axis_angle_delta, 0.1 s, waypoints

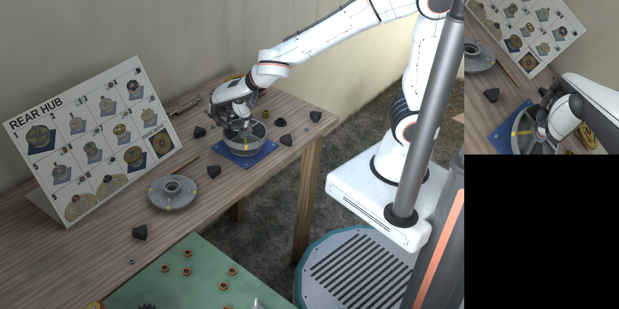R 451 327 78, 4 -9 -99, 91 42 0, 0, tips 25 54 154, 26 78 156, 9 62 106, -14 57 94, -31 56 85. Base. Camera -482 1052 957, 61 -47 -64, -62 -78 -1

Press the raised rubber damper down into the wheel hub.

position: 0.1 -0.3 -0.2; rotation: -0.96 0.14 -0.23 0.2; thumb: -0.1 0.0 0.0; index: -0.1 0.3 0.1; middle: 0.0 0.1 -0.1; ring: 0.0 0.0 0.0; little: 0.1 0.0 0.0
base: 0.0 0.0 0.0
